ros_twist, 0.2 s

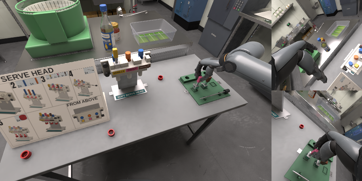R 598 -333 106, 0 1 -100, 93 37 0, 10, tips 17 33 124, 25 60 125, 6 59 125, -13 40 62. L 577 193 483, 0 0 -100, -100 0 0, 96, tips 17 13 122, 29 -106 123, 6 -107 125, -18 -107 121. Base. Head 0 50. Camera 128 -1 553, 65 0 -76, 0 -100 0

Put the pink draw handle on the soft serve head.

right_twist: {linear: {x: -0.031, y: 0.073, z: 0.188}, angular: {x: 0.00, y: 0.00, z: 0.00}}
right_gripper: {position: 0.000}
right_thumb: {thumb_x: -0.002, thumb_y: -0.006, thumb_z: 0.001}
right_index: {index_x: 0.000, index_y: -0.001, index_z: 0.005}
right_middle: {middle_x: 0.000, middle_y: -0.001, middle_z: 0.002}
right_ring: {ring_x: 0.000, ring_y: 0.000, ring_z: -0.013}
left_twist: {linear: {x: 0.000, y: 0.000, z: 0.000}, angular: {x: 0.00, y: 0.00, z: 0.00}}
left_gripper: {position: 0.096}
left_thumb: {thumb_x: 0.000, thumb_y: 0.000, thumb_z: 0.000}
left_index: {index_x: 0.000, index_y: 0.000, index_z: 0.000}
left_middle: {middle_x: 0.000, middle_y: 0.000, middle_z: 0.000}
left_ring: {ring_x: 0.000, ring_y: 0.000, ring_z: 0.000}
cmd_vel: {linear: {x: 0.000, y: 0.000}, angular: {z: 0.00}}
head: {pan: 0.00, tilt: 0.00}
